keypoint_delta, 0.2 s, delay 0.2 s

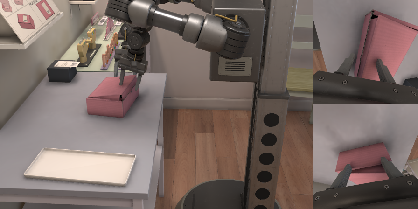R -155 716 1753, -12 86 -50, 97 0 -24, 79. L -127 695 1605, -23 97 6, -94 -24 23, 58. Base. Camera 798, -1 44 90, 100 2 0

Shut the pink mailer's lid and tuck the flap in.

R500509499498502504507501502 L500525500509503498501498500 B500500500
